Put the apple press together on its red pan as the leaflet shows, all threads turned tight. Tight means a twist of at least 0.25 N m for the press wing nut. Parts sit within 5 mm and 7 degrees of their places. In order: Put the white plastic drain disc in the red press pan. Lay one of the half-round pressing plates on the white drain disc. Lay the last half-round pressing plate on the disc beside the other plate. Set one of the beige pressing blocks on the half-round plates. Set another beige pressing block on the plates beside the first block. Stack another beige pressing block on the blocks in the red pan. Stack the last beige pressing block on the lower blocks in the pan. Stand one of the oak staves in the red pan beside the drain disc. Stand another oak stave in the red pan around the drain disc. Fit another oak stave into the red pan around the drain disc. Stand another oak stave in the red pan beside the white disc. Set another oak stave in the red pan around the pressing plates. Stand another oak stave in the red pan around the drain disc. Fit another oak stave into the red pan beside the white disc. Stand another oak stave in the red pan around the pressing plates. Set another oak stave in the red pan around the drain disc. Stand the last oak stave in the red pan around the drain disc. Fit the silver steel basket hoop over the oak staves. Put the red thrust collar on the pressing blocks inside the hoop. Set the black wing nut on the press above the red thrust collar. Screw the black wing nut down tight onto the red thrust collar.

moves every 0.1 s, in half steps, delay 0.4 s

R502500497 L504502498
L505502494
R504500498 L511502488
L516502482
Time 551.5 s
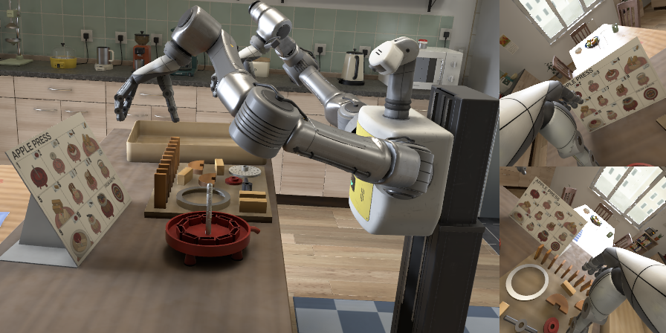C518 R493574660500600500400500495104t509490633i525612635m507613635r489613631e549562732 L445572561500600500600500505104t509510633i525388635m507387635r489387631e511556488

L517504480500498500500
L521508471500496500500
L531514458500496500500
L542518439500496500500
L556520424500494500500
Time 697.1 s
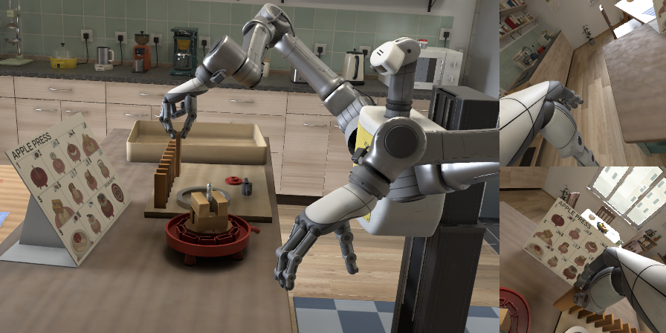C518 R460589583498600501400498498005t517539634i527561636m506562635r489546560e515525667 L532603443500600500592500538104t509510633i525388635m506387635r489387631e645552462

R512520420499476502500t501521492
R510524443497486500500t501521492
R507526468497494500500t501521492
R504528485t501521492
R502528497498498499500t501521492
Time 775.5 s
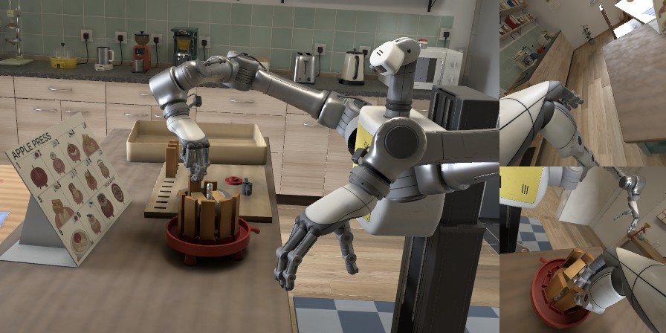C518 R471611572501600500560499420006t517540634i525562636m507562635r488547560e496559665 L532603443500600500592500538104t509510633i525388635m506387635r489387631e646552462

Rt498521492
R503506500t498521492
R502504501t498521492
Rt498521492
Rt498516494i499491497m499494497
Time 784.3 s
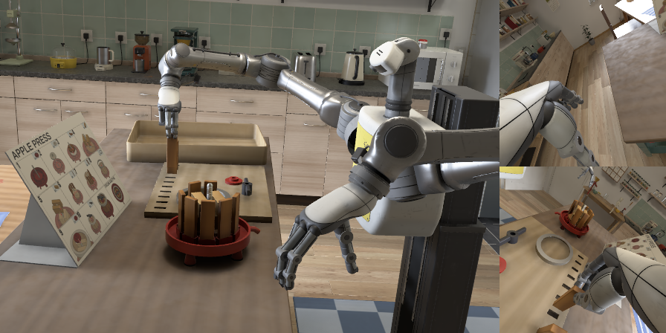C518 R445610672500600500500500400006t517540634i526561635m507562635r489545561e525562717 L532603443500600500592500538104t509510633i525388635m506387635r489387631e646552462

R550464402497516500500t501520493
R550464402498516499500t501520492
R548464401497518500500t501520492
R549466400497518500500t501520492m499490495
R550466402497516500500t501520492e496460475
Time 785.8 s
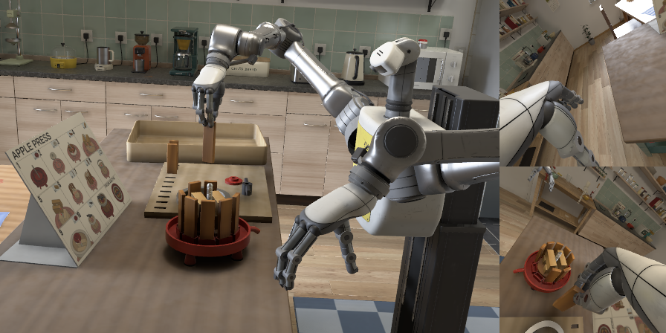C518 R480581599499600499458499409005t517540634i526561635m507562635r489547560e529533702 L532603443500600500592500538104t509510633i525388635m506387635r489387631e645552461

R534528438500512500500t501520492
R525548453499510502500t501520492
R517552470t501520493
R511550486497504500500t501520493
R506540495t501520493
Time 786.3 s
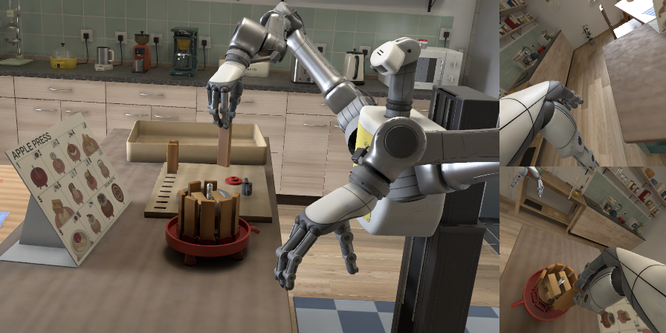C518 R490580578499600499447499415005t517540634i526561635m507562635r489547560e527523686 L532603443500600500592500538104t509510633i525388635m506387635r489387631e645552461

R504528498t501520492
R503528500t501520492
R501538498t501520492
R501542498t501520493e485512494
R503536500t501520493
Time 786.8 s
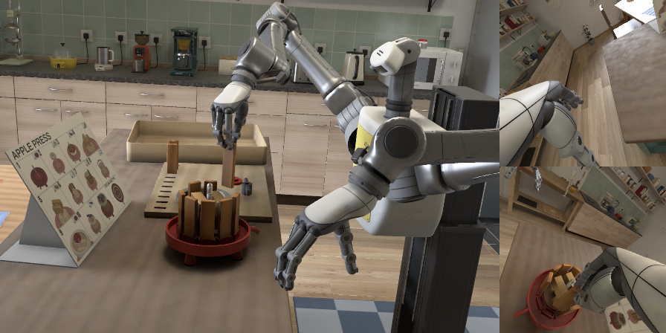C518 R493590574499600498444497417006t517540634i526561635m507562635r489547560e523524682 L532603443500600500592500538104t509510633i525388635m506387635r489387631e645552461

R503524500t501520493
R503512500t501520492
Rt501520492
Rt501520492
Rt501520493
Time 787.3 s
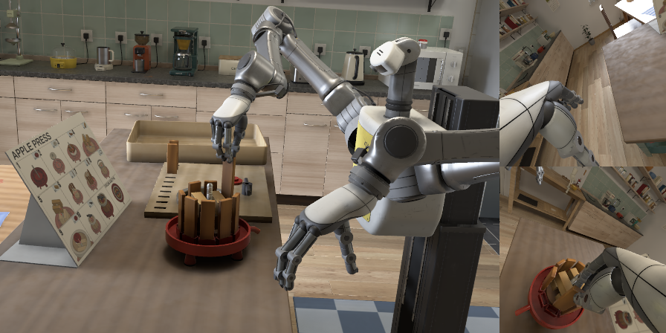C518 R492599574499600498444497417006t517540634i526561635m507562635r489547560e519528682 L532603443500600500592500538104t509510633i525388635m506387635r489387631e645552461

Rt501520493
Rt501520493
R502504501t501520492
Rt501520492
Rt501520492
Rt501520493
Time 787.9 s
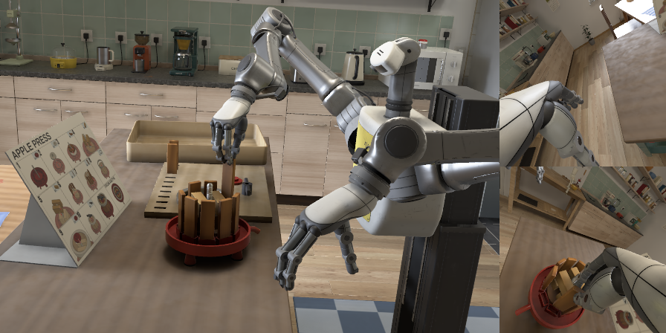C518 R492599574499600498444497417006t517540634i526561635m507562635r489547560e519528682 L532603443500600500592500538104t509510633i525388635m506387635r489387631e645552461

Rt501520493
R501504498t501520493
R500510497t501520492
R499520494503500500500t501520492
R498532493t500520492
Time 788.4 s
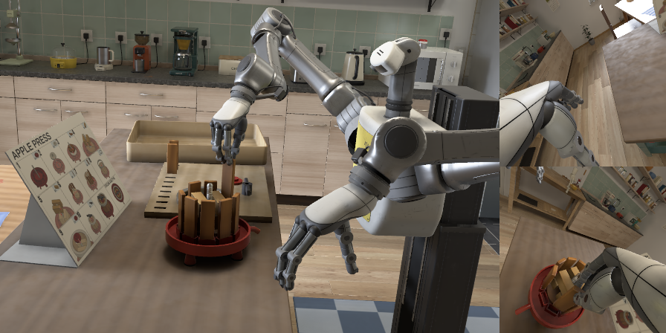C518 R492599574499600498444497417006t517540634i526561635m507562635r489547560e519528682 L532603443500600500592500538104t509510633i525388635m506387635r489387631e645552461

R498538493501500498500t500520493
R499536494t500520493
R501532498t500520493
R503524500t500520492
R503520500t500520492
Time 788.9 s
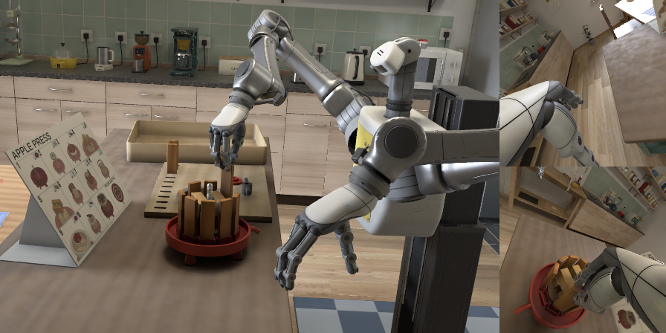C518 R491604573499600499444499417005t517540634i526561635m507562635r489547560e516531680 L532603443500600500592500538104t509510633i525388635m506387635r489387631e645552461

R504516498t500520492
R504516498t500520493e498500493
R503520500t500520493
R503524500t500520493
R502524501t500520492
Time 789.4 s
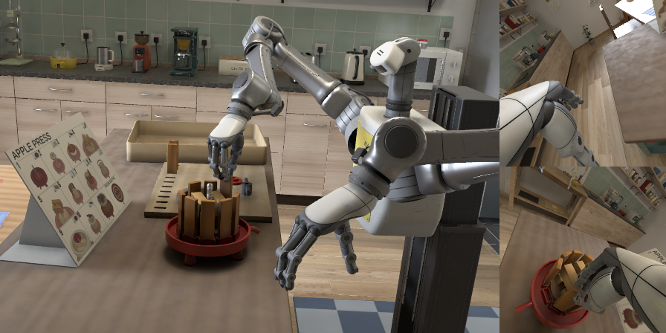C518 R491610573500600499444499417005t517540634i526561635m507562635r489547560e512535680 L532603443500600500592500538104t509510633i525388635m506387635r489387631e645552462

R500520500t500520492
R501514498t500520492
Rt500520493
Rt500520493m499491496
R503504500t500520493
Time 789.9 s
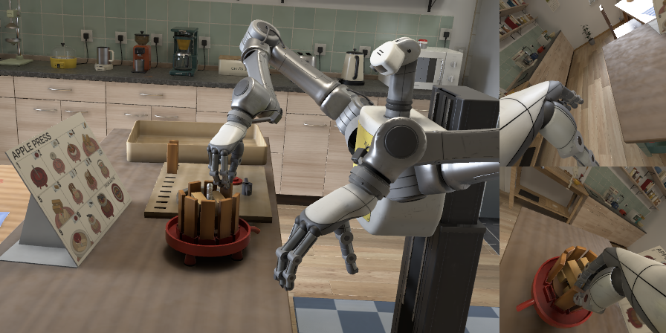C518 R491615573500600499444499417005t517540634i526561635m507562635r489547560e510538679 L532603443500600500592500538104t509510633i525388635m506387635r489387631e645552461

Rt500515495i499492497m499493497
Rt500505498i500497499m500498499
Rt500499500i500501500m501500500
Rm500501500
Ri499501500m500501500
Rt500500499i500501500m500501500
Rt500498500i500503500m500503500
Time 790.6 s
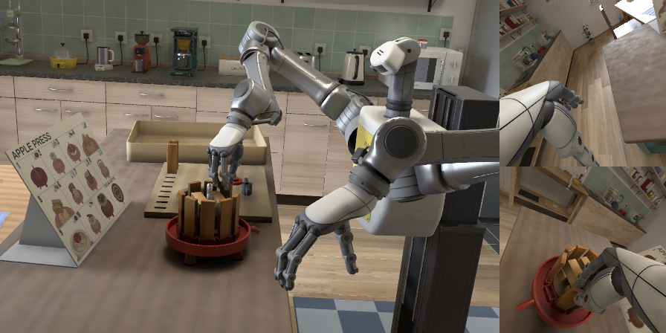C518 R491615573500600499444499417007t517538634i526562635m507562635r489547560e510538679 L532603443500600500592500538104t509510633i525388635m506387635r489387631e645552461

Rt499497500i500504500m500503500
Rr500499501
Rr500498505
R503500500m500501500r500497507
R503490500r500498507
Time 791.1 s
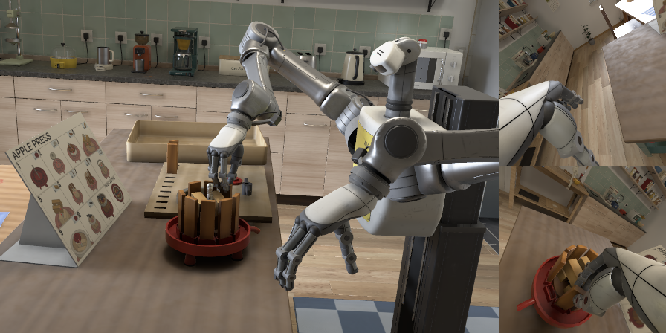C518 R491616573500600499444499417013t516536634i526566636m507565635r489547560e510539679 L532603443500600500592500538104t509510633i525388635m506387635r489387631e645552462

R503476500r500499505
R500458503r500500503
R496448512502498501500r500500502
R488450533502494501500
R478462556500490500500r500500501
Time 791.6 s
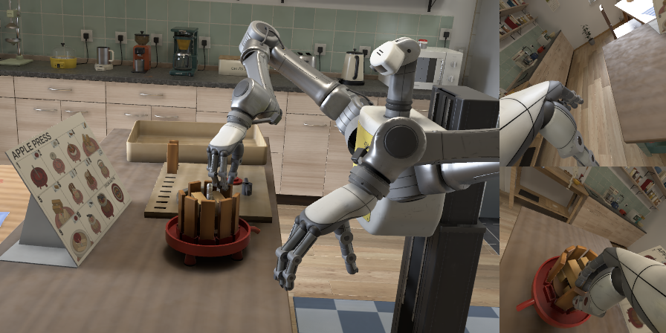C518 R491613573500600499444499417016t516534634i526567636m507567635r489544569e511537679 L532603443500600500592500538104t509510633i525388635m506387635r489387631e645552462

R468480581500488500500e543498569
R460496597501484498500e541514575
R458506603501484498500e536528576
R458510603501484498500e531536573
R455510604502484501500e527540565
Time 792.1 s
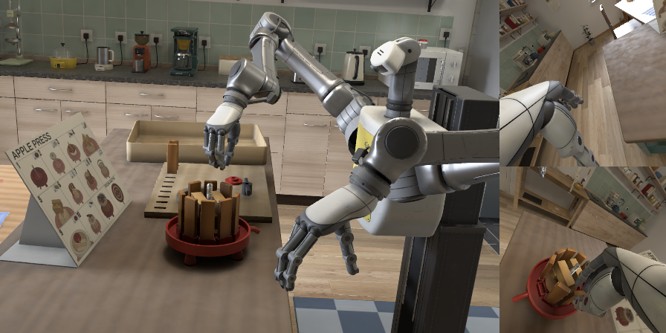C518 R488603581499600499448499415016t516534634i526567636m507567635r489544571e518531686 L532603442500600500592500538104t509510633i525388635m506387635r489387631e645552461

R457510602502482501500e524542558
R458510603503484500500e522540548
R458508603503484500500e517538540
R455508604503482500500e513536532
R455508604503482500500
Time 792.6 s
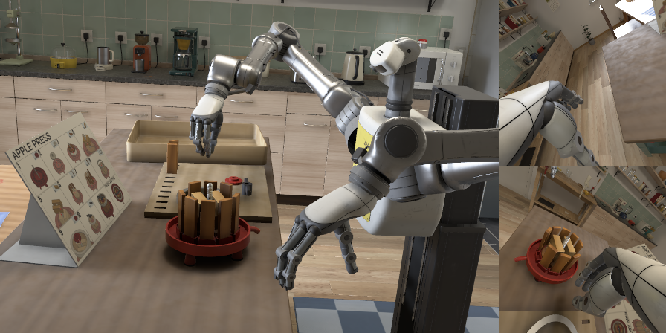C518 R475604611499600498462498407016t516534634i526567636m507567635r489544571e529541709 L532603443500600500592500538104t509510633i525388635m506387635r489387631e645552461

R457510602503484500500
R457510602503484500500
R457510602503484500500e492522507
R455508604503482500500e486518499
R455508604503482500500e479520495
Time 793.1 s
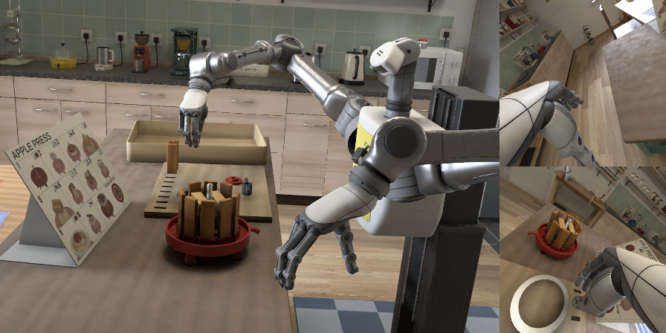C518 R463606638500600498477498403016t516534634i526567636m507567635r489544571e534551719 L532603443500600500592500538104t509510633i525388635m506387635r489387631e645552461

R455510604503484500500e473522490
R457510602504484498500e466520482
R459510599504484498500e458520476
R465514588503486500500e459518475
R468518573504490501500e459520475
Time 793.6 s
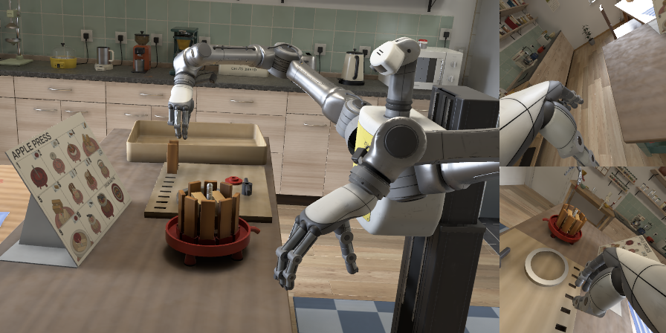C518 R451608665499600498491498400016t516534634i526567636m507567635r489544571e532557720 L532603443500600500592500538104t509510633i525388635m506387635r489387631e645552462

R478526551506494499500
R487530530
R496530512503498500500
R500520503
hold
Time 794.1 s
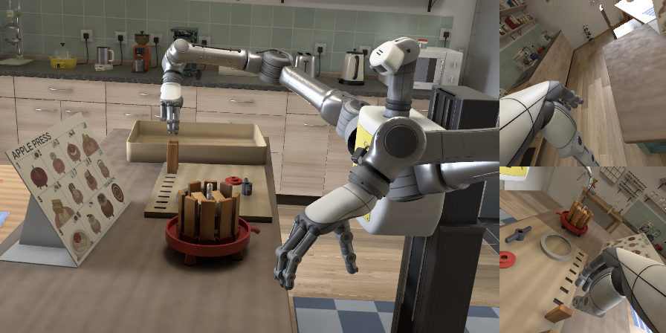C518 R442611686500600499502499400016t516534634i526567636m507567635r489544571e525562717 L532603443500600500592500538104t509510633i525388635m506387635r489387631e645552462

R502504497
hold
hold
hold
hold
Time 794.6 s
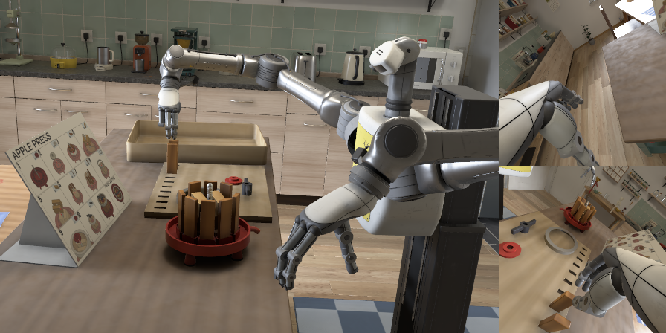C518 R441616688500600500503500400016t516534634i526567636m507567635r489544571e523564716 L532603443500600500592500538104t509510633i525388635m506387635r489387631e646552462

R504498498
R505498496
hold
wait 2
R502510497t500498500i500502500m500502500
R504522498
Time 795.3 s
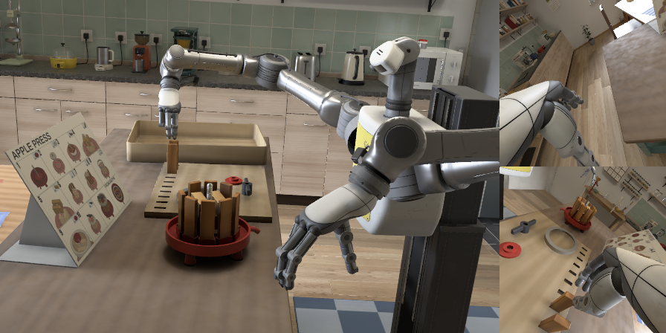C518 R442616688500600500503500400016t516534634i526567636m507567635r489544571e524564716 L532603443500600500592500538104t509510633i525388635m506387635r489387631e645552462

R503532500
R503536500t500499500
R502532497
R502524497
hold
R504504498
